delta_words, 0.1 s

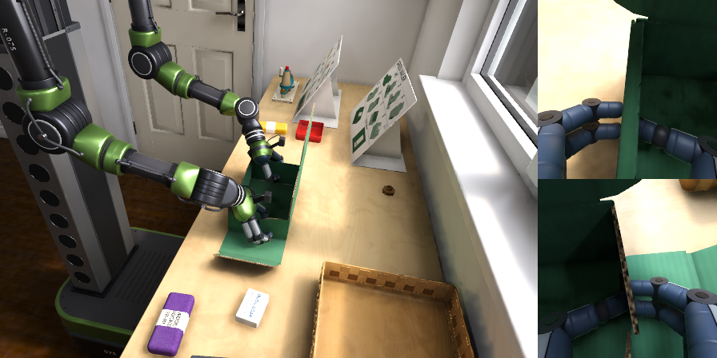R 34 687 671, 57 81 -15, -22 -3 -98, 0, tips 0 -4 125, 12 8 130, -12 10 130. L 73 679 915, 57 81 -11, -20 1 -98, 4, tips 0 9 121, 12 -12 128, -12 -12 126. Base. Camera 698, 3 60 80, 100 -5 0

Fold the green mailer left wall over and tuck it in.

R left 5 down 11 away 1 tipaway 0t500512492i500486492m500485492 L left 3 down 22 away 2 tipaway 2 tipright 1 close 4t500493499i500515494m500509497 B500500500
